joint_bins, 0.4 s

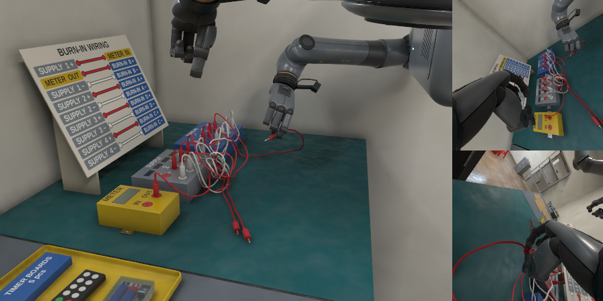R joints -10 60 -7 127 95 -65 -83, 411 -221 95, 30 18 -94, -21 97 12, 0, tips 16 36 107, 25 58 109, 6 45 63, -13 42 57. L joints 52 81 -44 136 82 -52 6, 502 109 304, 17 -1 -99, -47 88 -9, 7, tips 17 -30 108, 25 -63 109, 6 -44 75, -13 -40 66. Torso joints 702. Base. Camera 252 762 424, 26 -90 -35, -96 -28 0

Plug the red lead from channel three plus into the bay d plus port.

135 133 122 133 102 138 203 0 128 128 128 128 128 128 128 128 128 128 128 128 128 128 128 128 128 128 128 20 128 128 128 128 128 128 128 128 128 128 128 128 128 128 128 128
